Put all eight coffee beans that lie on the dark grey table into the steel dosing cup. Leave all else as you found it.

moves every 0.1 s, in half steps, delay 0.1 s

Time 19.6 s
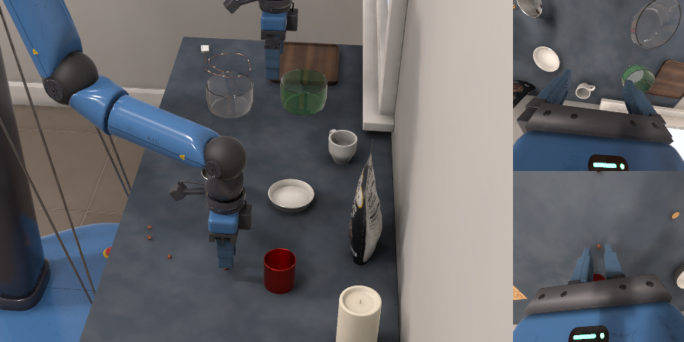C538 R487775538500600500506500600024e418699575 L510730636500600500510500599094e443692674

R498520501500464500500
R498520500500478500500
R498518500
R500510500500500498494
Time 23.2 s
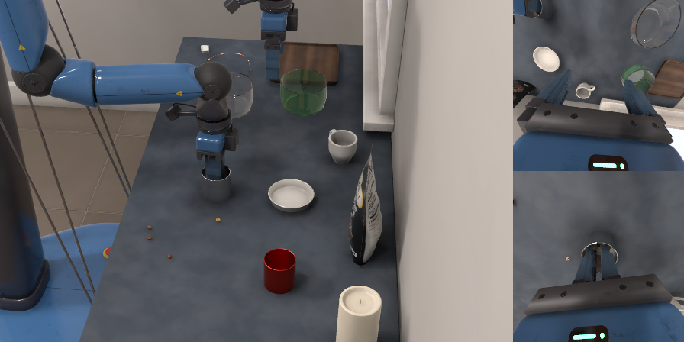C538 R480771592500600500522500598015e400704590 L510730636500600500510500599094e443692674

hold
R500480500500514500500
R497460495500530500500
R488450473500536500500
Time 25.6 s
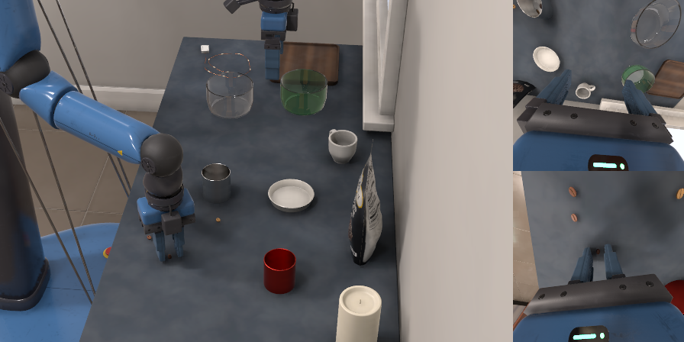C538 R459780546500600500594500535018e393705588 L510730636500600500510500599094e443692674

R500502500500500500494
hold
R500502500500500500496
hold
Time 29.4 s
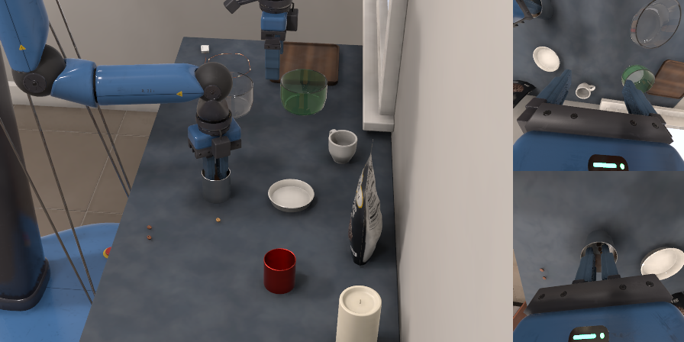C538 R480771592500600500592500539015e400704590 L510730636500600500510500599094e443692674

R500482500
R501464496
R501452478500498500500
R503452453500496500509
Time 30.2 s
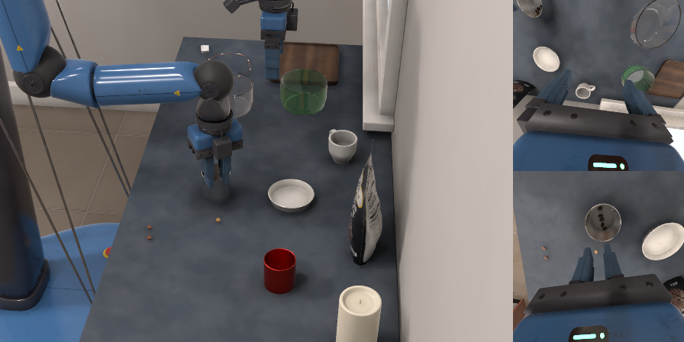C538 R481763581500600500591500541022e402704588 L510730636500600500510500599094e443692674

R504540472498498500500
R501526488
R499512496
hold
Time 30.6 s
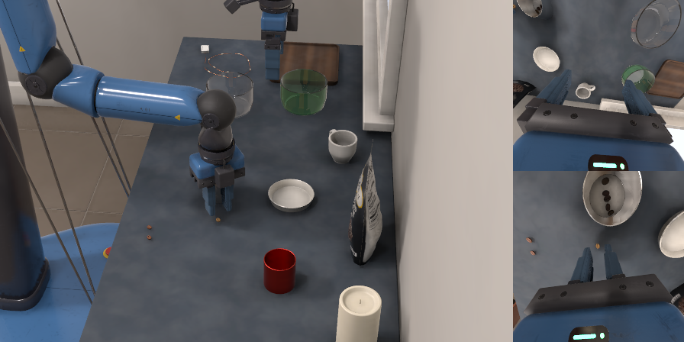C538 R482774572500600500591500542024e404704587 L510730636500600500510500599094e443692674

R500500500
hold
R500502500500500500494
R500516502
R500532502
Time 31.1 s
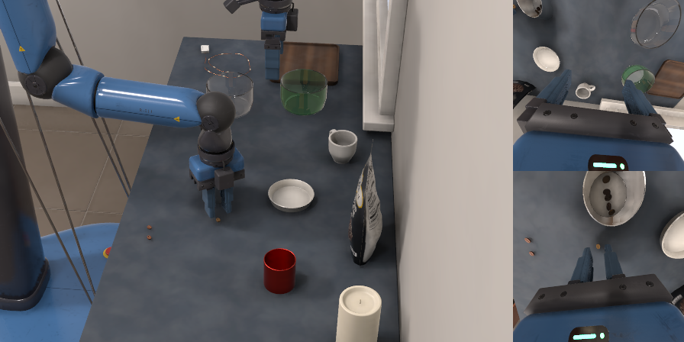C538 R482774571500600500591500542024e404704587 L510730636500600500510500599094e443692674

R498532501
R498522500
R500512500500500500494
hold
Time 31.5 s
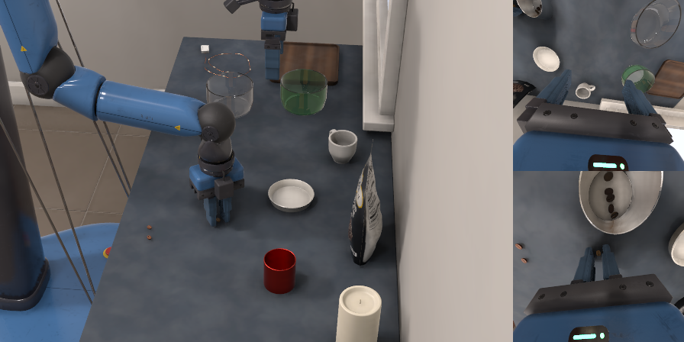C538 R481780572500600500591500542018e405704587 L510730636500600500510500599094e443692674

R498502500500500500496
hold
R498502500500500500497
hold
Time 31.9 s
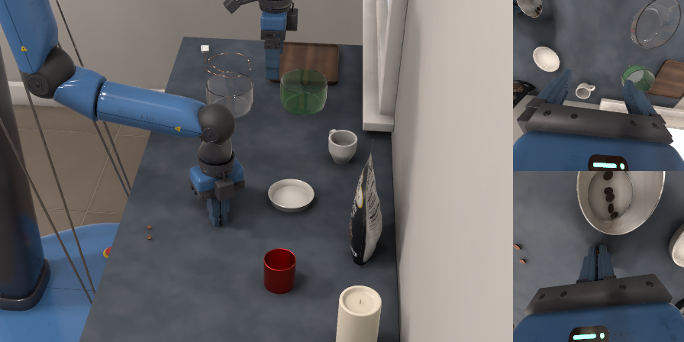C538 R482781572500600500591500542007e405704587 L510730636500600500510500599094e443692674

hold
R498486500
R500468502500498500500
R500442510500496500504
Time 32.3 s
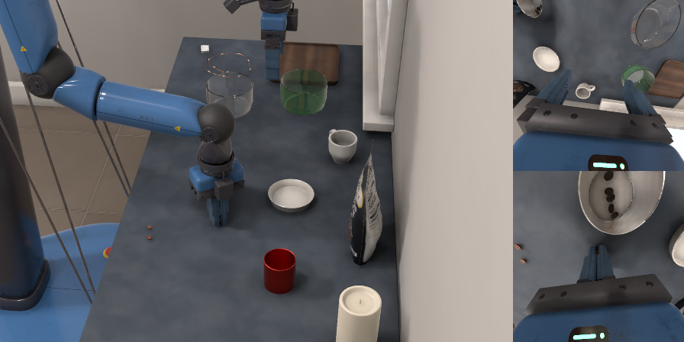C538 R481780572500600500591500542006e405704587 L510730636500600500510500599094e443692674

R499426522500496500500
R496430542500496500500
R494444562500496502500
R494468570501496502500
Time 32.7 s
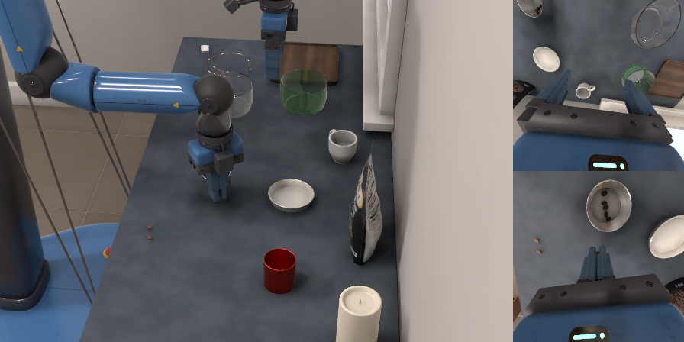C538 R481766577501600500589499545006e402704588 L510730636500600500510500599094e443692674

R494492568
R494506550502498500500
R497508530
R499504514
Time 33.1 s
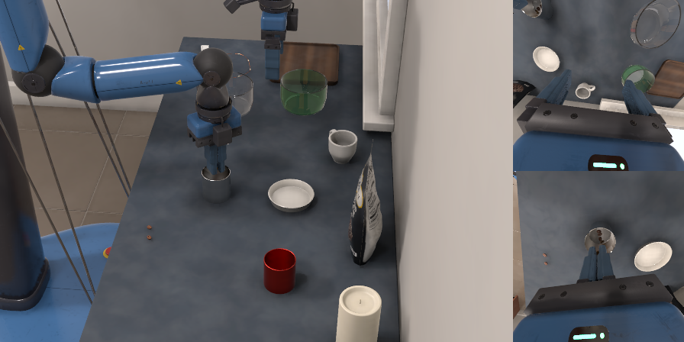C538 R480762590500600500588500547006e400704590 L510730636500600500510500599094e443692674

hold
hold
hold
R500518500500500500490
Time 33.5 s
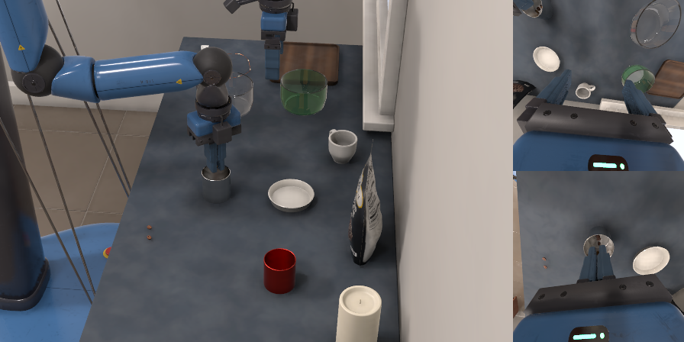C538 R480763592500600500588500547006e400704590 L510730636500600500510500599094e443692674

R500534502498500500510
R500536502498500500509
R500530500
R500518500
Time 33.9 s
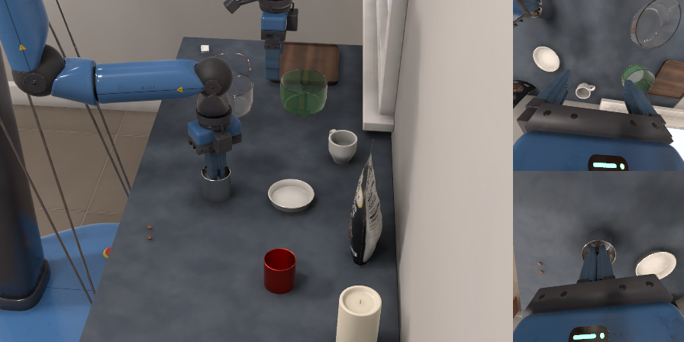C538 R480769592500600500588501547006e400704590 L510730636500600500510500599094e443692674

hold
hold
hold
hold
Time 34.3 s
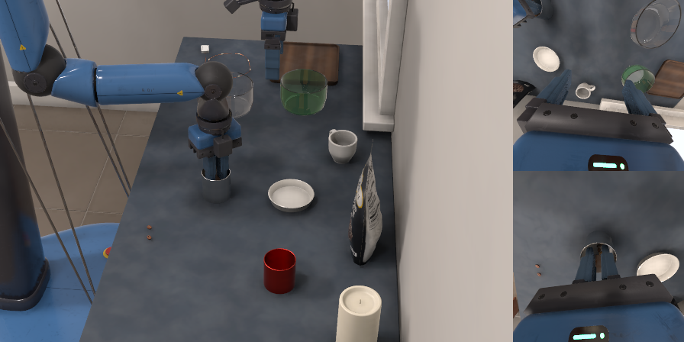C538 R480771592500600500588500547015e400704590 L510730636500600500510500599094e443692674

hold
hold
hold
hold
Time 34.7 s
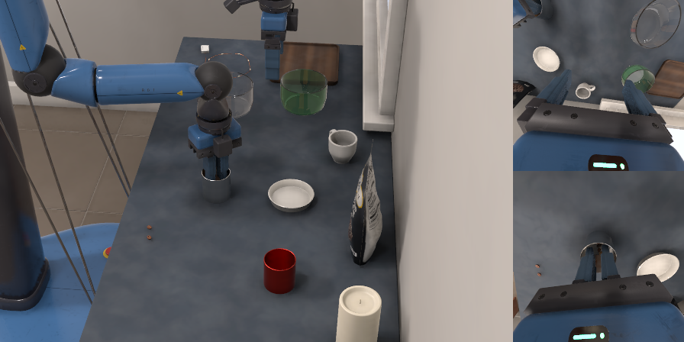C538 R480771592500600500588500547015e400704590 L510730636500600500510500599094e443692674

hold
hold
hold
hold
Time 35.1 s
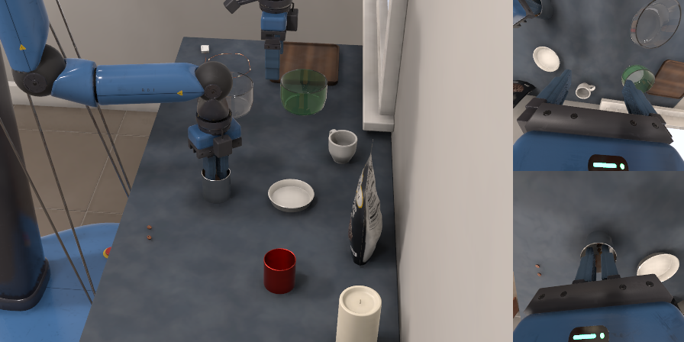C538 R480771592500600500588500547015e400704590 L510730636500600500510500599094e443692674

R500478500
R495458495500498500500
R472458471
R447472445500498500509
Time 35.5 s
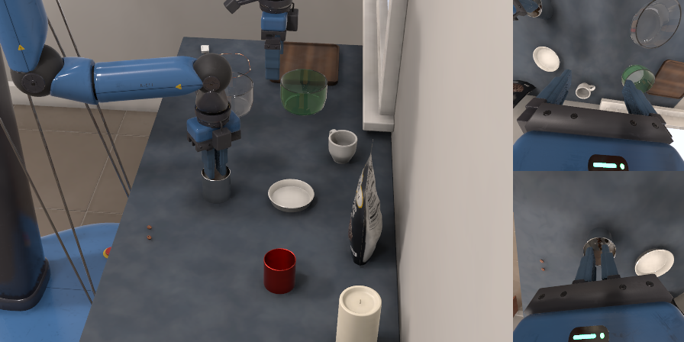C538 R479765591500600500588500548015e400704590 L510730636500600500510500599094e443692674

R432496429500498500500 L498498500
R428516424500496500500
R426530423
R429534424500498500500
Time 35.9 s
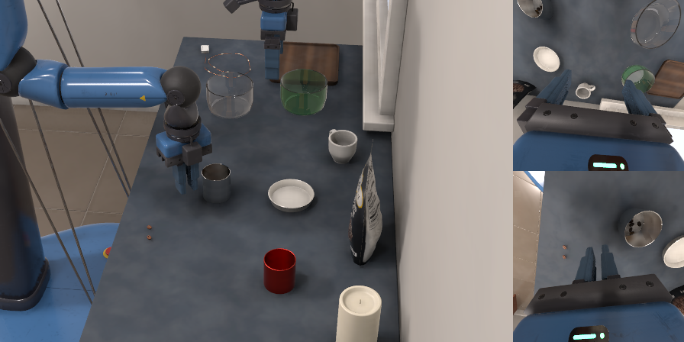C538 R464765576500600500587499550015e387705590 L510729636500600500510500599094e443692674

R436534432
R444532440498498501500
R459524456
R474516471498498500500
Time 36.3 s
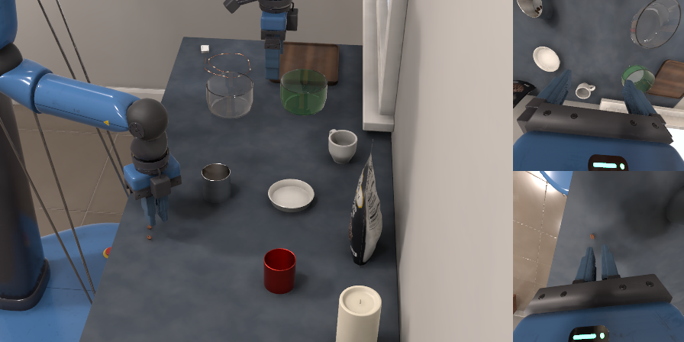C538 R451772562500600501586500551022e379704595 L510730636500600500510500599094e443692674

R487508487
hold
hold
R500500500
hold
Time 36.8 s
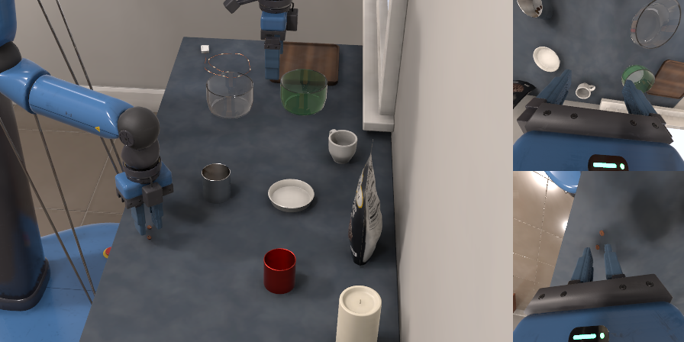C538 R449774559500600500586500551024e379704596 L510730636500600500510500599094e443692674

hold
R498516500500500500494
R498532500
R500532498
R500524498500500500494
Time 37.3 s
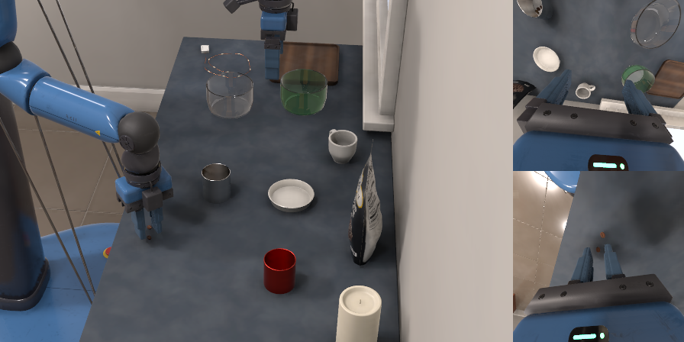C538 R448778559500600500586500551020e379704596 L510729636500600500510500599094e443692674

R500512500
R500504502500500500495
hold
R500502500500500500497
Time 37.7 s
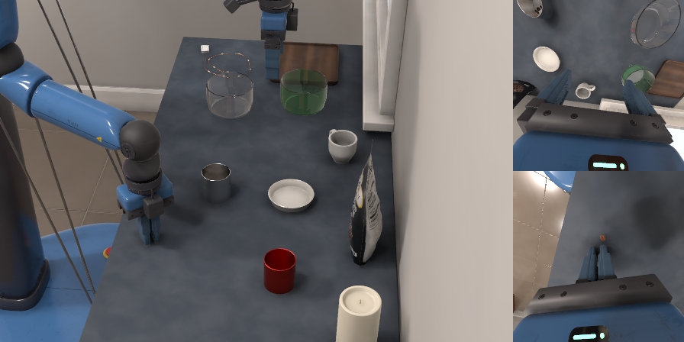C538 R449781559500600500586500551008e380704596 L510729636500600500510500599094e443692674

hold
hold
R503484505500498500500
R511466513
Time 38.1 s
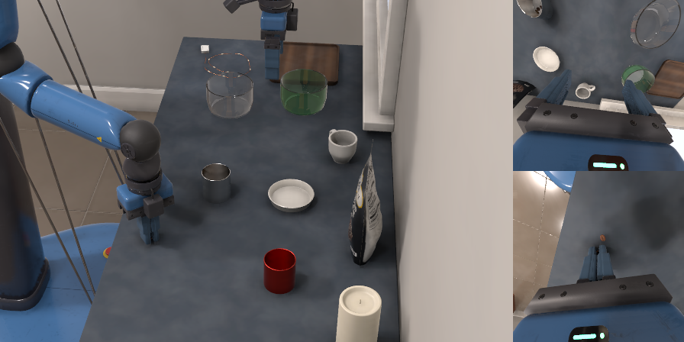C538 R449781559500600500586500551006e380704596 L510730636500600500510500599094e443692674

R531454534500494500500
R551450555500492500500
R561452566500492500500
R564458568502492500500
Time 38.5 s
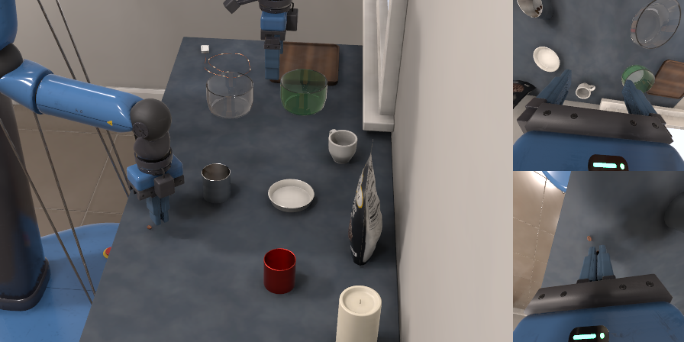C538 R455772566500600500584500555006e380704594 L510729636500600500510500599094e443692674

R568466571502492500500
R570472572502492500500
R564482568502492500500
R559490563500492500500
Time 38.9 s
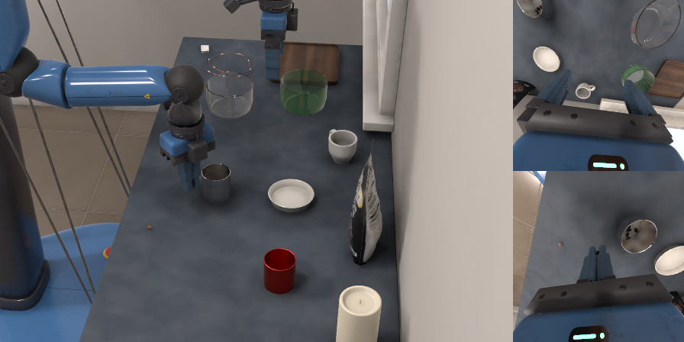C538 R470764581500600500580500560006e390705590 L510730636500600500510500599094e443692674

R544496547
R528500531502496499500
R511500515502498499500
R503498503
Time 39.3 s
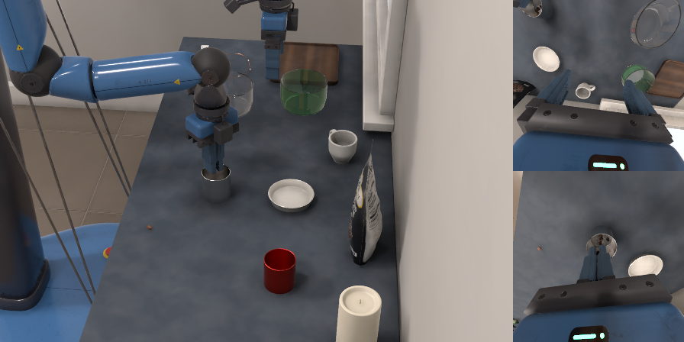C538 R479763592500600500578500563006e399704590 L510730636500600500510500599094e443692674

hold
R500500500
R500504500
R500518500
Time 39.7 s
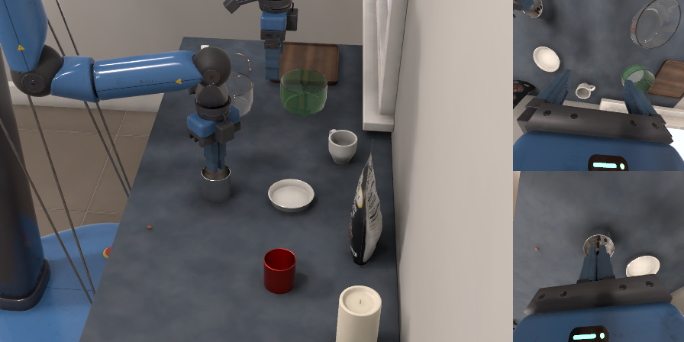C538 R480763592500600500577500563006e400704590 L510729636500600500510500599094e443692674

R500532500500500500509
R500534500
R500530500
R500518500
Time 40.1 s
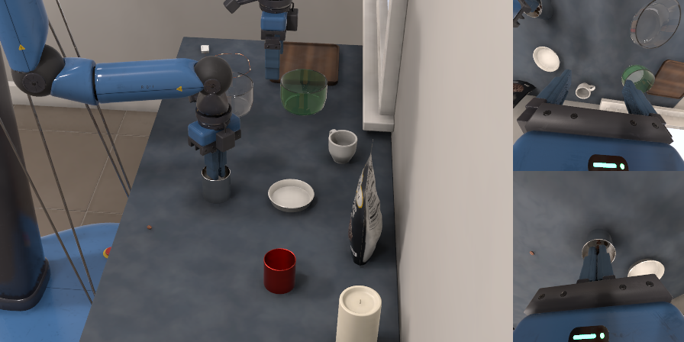C538 R480769592500600500577500563006e400704590 L510730636500600500510500599094e443692674

hold
hold
hold
R498500500
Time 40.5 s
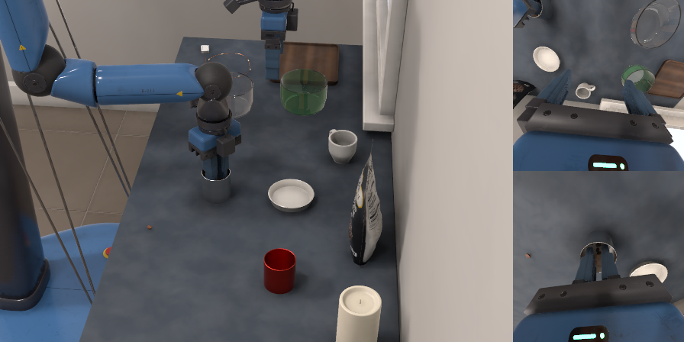C538 R480771592500600500577500563015e400704590 L510730636500600500510500599094e443692674

hold
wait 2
R500478500500498500500
R497458497
R474454480500496500500
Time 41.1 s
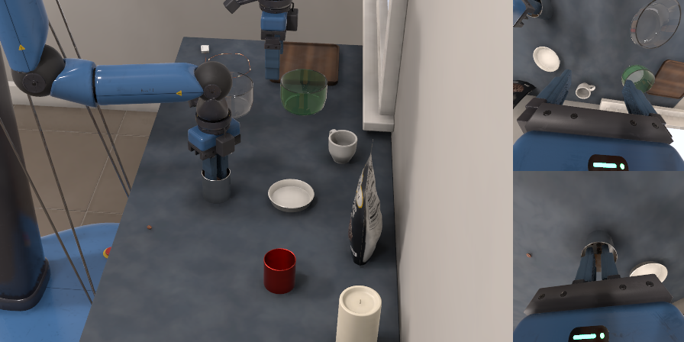C538 R480769592500600500577500564015e400704590 L510730636500600500510500599094e443692674

R449462461500494500509
R430486447500492500500
R422512439500492502500
R420532436500494502500
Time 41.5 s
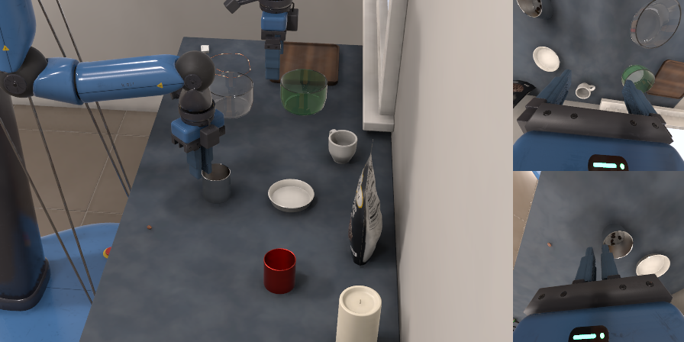C538 R470762585501600500574499567015e390705590 L510730636500600500510500599094e443692674

R424538439500494500500
R433540445498494500500
R443536454498494500500
R458528468
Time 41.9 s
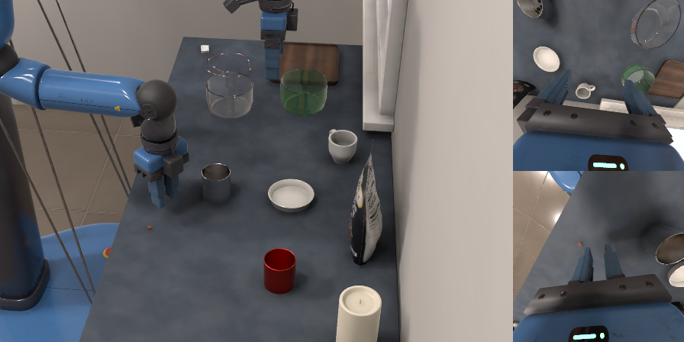C538 R454770572500600501571499570024e377704594 L510729636500600500510500599094e443692674

R474518480498498501500
R488510489498498501500
hold
R500500500
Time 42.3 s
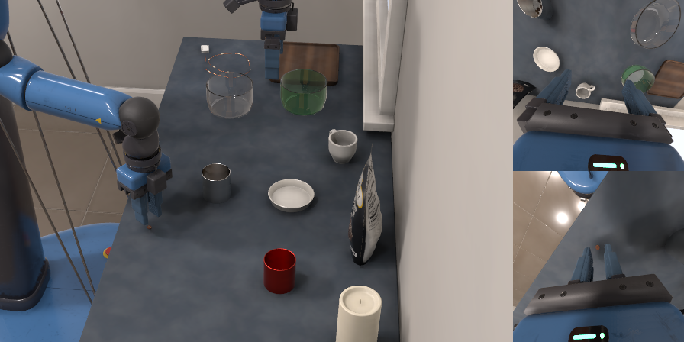C538 R448774567500600500569500572024e375703596 L510729636500600500510500599094e443692674

hold
R500502500500500500494
R500516500
R500530498
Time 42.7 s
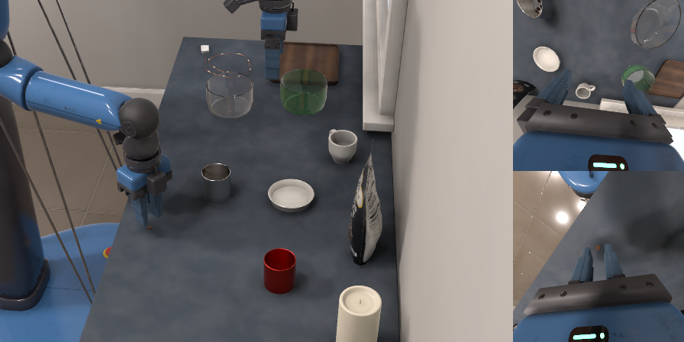C538 R448774566500600500569500572024e375703596 L510730636500600500510500599094e443692674

R500532498
R500524500500500500494
R500512500
R500504500500500500496
